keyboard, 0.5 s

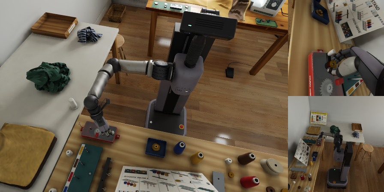R -156 895 351, 1 100 0, 53 0 -85, 20, tips 12 23 105, 20 56 105, 5 55 105, -8 34 56. Base. Camera 1728, 5 83 55, 100 -6 0

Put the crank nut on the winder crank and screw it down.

> d1 w1 e56 x18 thumb 2 20 -7 index -1 -8 -3 middle 0 -7 -4 ring 0 0 -4
